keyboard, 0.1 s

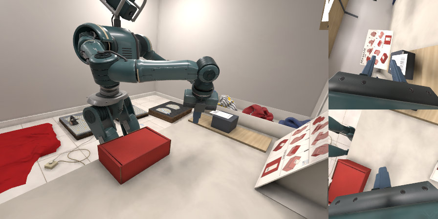R 139 244 536, 5 94 34, 99 1 -16, 0. L 310 243 902, 26 18 -95, -15 98 15, 42. Base. Camera 1223, 3 37 93, 100 -7 0

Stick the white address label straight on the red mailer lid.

B 1 4 0.4
